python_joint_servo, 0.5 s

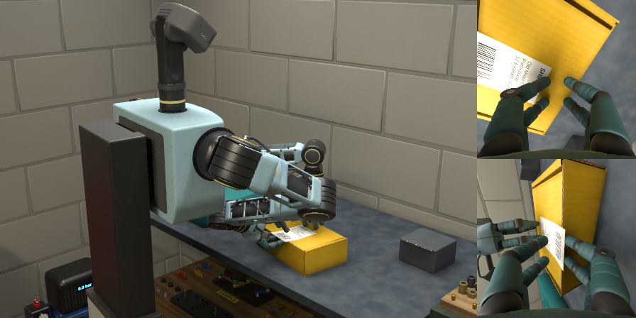R joints 63 3 -119 107 0 -105 -60, 397 34 940, 88 -3 -47, -47 2 -88, 23, tips 18 -20 131, 19 20 131, -19 20 131, -19 -20 131. L joints 56 8 -60 68 48 -96 -108, 531 36 942, 3 0 -100, 92 40 2, 18, tips 19 18 131, 19 -16 131, -19 -19 131, -19 19 131. Torso joints 800. Base. Camera -580 -1222 1669, 53 79 -30, 83 -56 -1
right.servo_j([1.092, 0.053, -2.072, 1.862, -0.008, -1.835, -1.056])
right.gripper.move(0.023)
right.move_thumb(0.018, -0.020, 0.131)
right.move_index(0.019, 0.020, 0.131)
right.move_middle(-0.019, 0.020, 0.131)
right.move_ring(-0.019, -0.020, 0.131)
left.servo_j([0.975, 0.133, -1.040, 1.182, 0.836, -1.671, -1.890])
left.gripper.move(0.018)
left.move_thumb(0.019, 0.018, 0.131)
left.move_index(0.019, -0.016, 0.131)
left.move_middle(-0.019, -0.019, 0.131)
left.move_ring(-0.019, 0.019, 0.131)
torso.move(0.800)
base.move(0.000, 0.000, 0.000)

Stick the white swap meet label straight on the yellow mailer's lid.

right.servo_j([1.137, 0.059, -2.053, 1.905, 0.031, -1.852, -1.065])
right.gripper.move(0.024)
left.servo_j([0.970, 0.135, -1.039, 1.179, 0.837, -1.665, -1.892])
left.gripper.move(0.023)
left.move_thumb(0.019, 0.019, 0.132)
left.move_index(0.019, -0.019, 0.132)
torso.move(0.799)
